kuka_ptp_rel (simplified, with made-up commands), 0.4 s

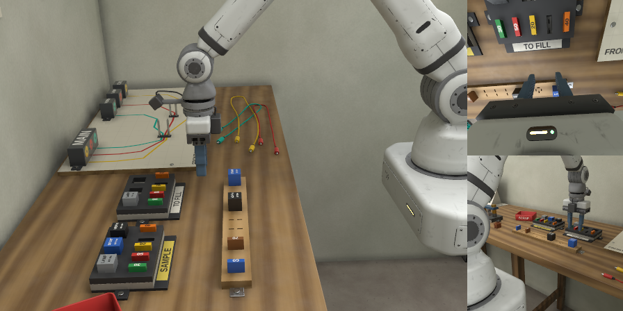R joints 2 31 105 0 43 0, 585 -16 78, 1 0 -100, -2 -100 0, 42. Torso joints 453. Camera 533 1019 558, -2 -91 -41, -100 3 -4

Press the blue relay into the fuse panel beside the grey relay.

PTP_REL {A1 3.38, A2 -3.87, A3 11.52, A4 0.00, A5 -7.65, A6 -3.36}
